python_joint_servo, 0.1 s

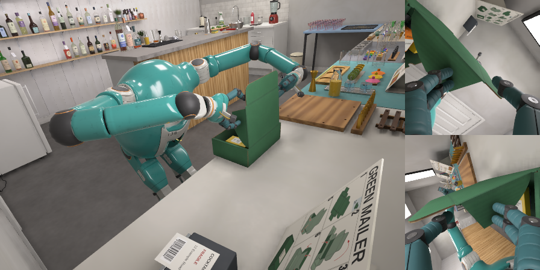R joints 109 84 -69 112 149 -37 137, 509 -49 1011, 10 92 -39, -23 -36 -90, 65, tips 0 -42 146, 12 41 147, -12 41 147. L joints 108 90 -89 91 16 66 -65, 539 185 1005, 1 -100 -2, 67 -1 75, 64, tips 0 42 145, 12 -40 147, -12 -39 147. Torso joints 343. Base. Camera 915 -679 1326, -60 65 -47, 77 63 -11
right.servo_j([1.906, 1.463, -1.196, 1.957, 2.593, -0.649, 2.385])
right.gripper.move(0.065)
right.move_thumb(0.000, -0.042, 0.146)
right.move_index(0.012, 0.041, 0.147)
right.move_middle(-0.012, 0.041, 0.147)
left.servo_j([1.880, 1.569, -1.550, 1.589, 0.281, 1.147, -1.137])
left.gripper.move(0.064)
left.move_thumb(0.000, 0.042, 0.145)
left.move_index(0.012, -0.040, 0.147)
left.move_middle(-0.012, -0.039, 0.147)
torso.move(0.343)
base.move(0.000, 0.000, 0.000)

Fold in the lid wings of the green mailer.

right.servo_j([1.901, 1.462, -1.194, 1.958, 2.596, -0.646, 2.381])
right.move_index(0.012, 0.040, 0.147)
right.move_middle(-0.012, 0.039, 0.147)
left.servo_j([2.076, 1.575, -1.623, 1.603, 0.005, 1.097, -0.893])
left.gripper.move(0.065)
left.move_thumb(0.000, 0.041, 0.145)
left.move_index(0.012, -0.041, 0.147)
